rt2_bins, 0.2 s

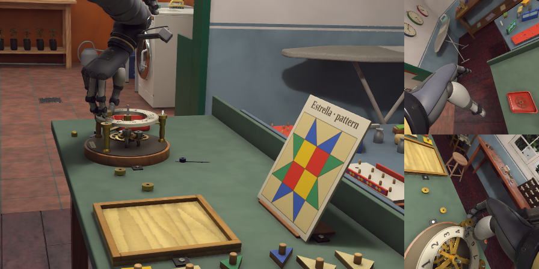R 389 -347 922, -2 0 -100, -92 -39 2, 15, tips 15 32 124, 24 63 125, 6 61 125, -10 43 56, -22 42 51. L 630 -25 1109, 0 0 -100, -100 0 0, 96, tips 15 12 123, 21 -106 124, 4 -106 125, -13 -107 122, -28 -104 102. Base. Camera -137 -1465 1230, 55 79 -28, 83 -56 5

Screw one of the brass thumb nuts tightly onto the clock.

0 129 128 126 127 131 128 254 128 128 128 128 128 128 128 128 128 128 128 128 128 128 128 128 128 128 128 128 128 0 128 128 128 128 128 128 128 128 128 128 128 128 128 128 128 128 128 128
